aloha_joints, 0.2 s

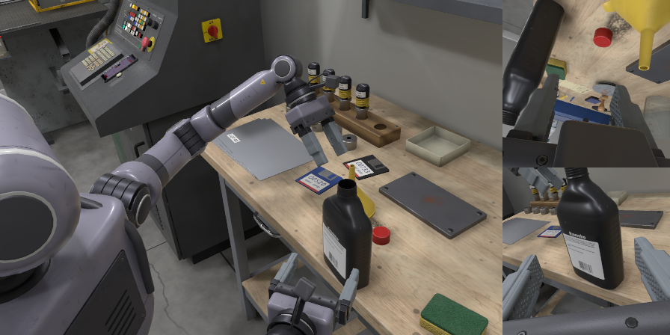R joints 87 4 -100 91 -36 -10 -56, 415 233 144, 18 98 -9, 98 -18 -1, 94. L joints -14 79 47 87 -74 94 -34, 394 535 181, 50 -41 -76, 53 84 -10, 56. Torso joints 358. Camera 492 -291 712, -27 79 -55, 96 26 -10
[-0.246, 1.379, 0.827, 1.521, -1.286, 1.633, -0.585, 0.59, 1.514, 0.072, -1.752, 1.595, -0.626, -0.173, -0.979, 1.00, 0.358]

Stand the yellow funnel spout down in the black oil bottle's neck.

[-0.241, 1.215, 0.862, 1.382, -1.250, 1.589, -0.850, 0.59, 1.510, 0.072, -1.751, 1.595, -0.628, -0.173, -0.980, 1.00, 0.358]
